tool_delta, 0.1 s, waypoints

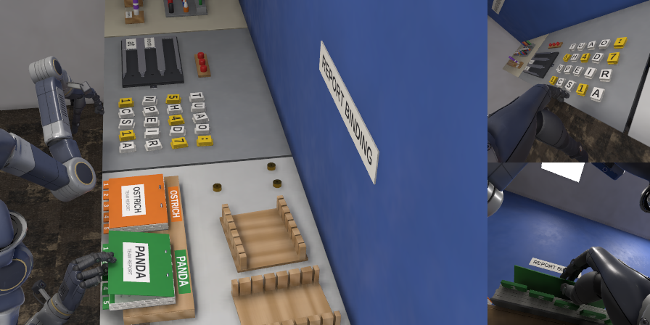R -316 1190 1277, 88 -13 45, -6 -98 -17, 1, tips 14 38 124, 24 54 126, 7 54 125, -10 43 56, -22 42 51. L -453 1138 1808, 0 100 -1, -45 0 -89, 96, tips 15 12 123, 24 -105 124, 6 -107 125, -10 -40 66, -22 -40 59. Base. Camera 2135, 0 58 81, 100 0 0

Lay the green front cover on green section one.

R500500500500499499508t500497500i500504500m500504500r500499500l500500500 L500500500499499501500t500500501i500500500m500500499r500500500l500500500 B500500500
